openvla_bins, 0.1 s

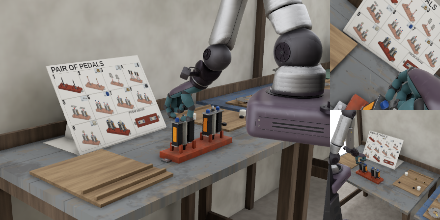R 41 33 1307, -4 96 26, -74 -21 64, 11, tips 17 28 107, 18 63 105, 7 44 72, -10 41 65, -21 39 59. Base. Camera 1261, 1 -97 -24

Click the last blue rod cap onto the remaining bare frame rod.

131 120 135 128 128 128 52 128 128 127 128 128 128 128 128 128 128 128 128 128 128 128 128 128 128
